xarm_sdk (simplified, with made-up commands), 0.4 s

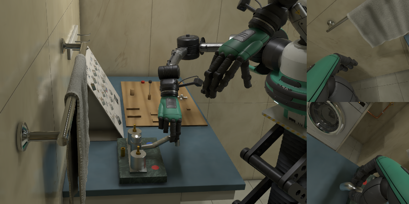R 508 -91 104, -1 0 -100, 39 92 0, 12, tips 16 29 124, 23 55 126, 7 55 126, -11 43 56, -22 42 51. L 561 207 402, 0 0 -100, -100 0 0, 96, tips 15 12 123, 21 -106 124, 4 -106 125, -13 -107 122, -28 -104 102. Base. Camera 1053 780 669, -43 -81 -39, -89 45 5
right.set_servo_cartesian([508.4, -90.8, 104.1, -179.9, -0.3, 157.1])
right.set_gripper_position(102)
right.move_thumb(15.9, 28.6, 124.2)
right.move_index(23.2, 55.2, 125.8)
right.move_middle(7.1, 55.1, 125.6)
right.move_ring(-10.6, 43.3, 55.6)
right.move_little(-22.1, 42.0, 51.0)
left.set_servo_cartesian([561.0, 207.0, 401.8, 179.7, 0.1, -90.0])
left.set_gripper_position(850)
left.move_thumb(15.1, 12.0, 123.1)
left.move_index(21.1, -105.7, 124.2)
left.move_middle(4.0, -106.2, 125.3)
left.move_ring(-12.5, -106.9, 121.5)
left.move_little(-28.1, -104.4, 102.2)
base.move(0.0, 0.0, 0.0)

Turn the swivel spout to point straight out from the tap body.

right.set_servo_cartesian([505.8, -96.4, 103.7, -179.9, -0.3, 158.7])
right.set_gripper_position(0)
right.move_thumb(19.2, 63.3, 109.4)
right.move_index(19.5, 36.5, 117.4)
right.move_middle(4.3, 35.2, 113.7)
right.move_ring(-10.3, 42.8, 55.7)
right.move_little(-21.5, 41.6, 51.1)
left.set_servo_cartesian([560.4, 206.0, 402.2, 179.8, 0.1, -90.0])
